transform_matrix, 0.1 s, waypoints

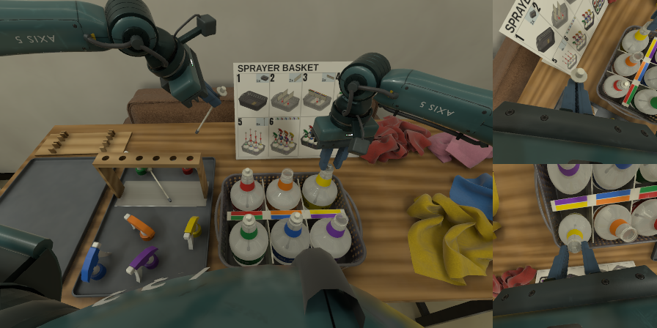R 499 -74 984, 1 -1 -100, -37 93 -1, 24. L 517 203 1095, 49 -32 -81, -81 -51 -28, 2. Base. Head 15 48. Camera 106 20 1377, 65 17 -74, 26 -97 0
right matrix: -0.927 -0.374 0.007 0.499 -0.374 0.927 -0.007 -0.074 -0.004 -0.009 -1.000 0.984; gripper: 0.024
left matrix: 0.328 -0.809 0.489 0.517 -0.796 -0.515 -0.318 0.203 0.508 -0.285 -0.813 1.095; gripper: 0.002
base: 0.000 0.000 0.000
head: 0.261 0.838

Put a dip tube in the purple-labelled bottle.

right matrix: -0.927 -0.374 0.008 0.496 -0.374 0.927 -0.007 -0.070 -0.005 -0.010 -1.000 1.018
left matrix: 0.121 -0.886 0.448 0.502 -0.812 -0.348 -0.468 0.176 0.571 -0.307 -0.762 1.100; gripper: 0.000
head: 0.265 0.838
